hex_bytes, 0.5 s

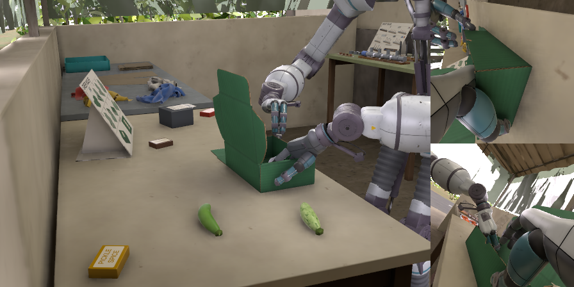R 196 413 1495, -6 74 -67, -6 -67 -74, 62, tips 19 17 153, 30 99 154, 6 99 155. L 159 473 1255, -71 63 -31, 31 -11 -95, 19, tips 20 -36 152, 30 -78 154, 6 -74 152. Base. Camera 1285, -1 28 96, 100 3 0

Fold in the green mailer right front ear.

80080080080080080079D81D80380080080080080080080078B80E7A28948CE72ACE68017EA7FC80181A7F58007E97FA800800800
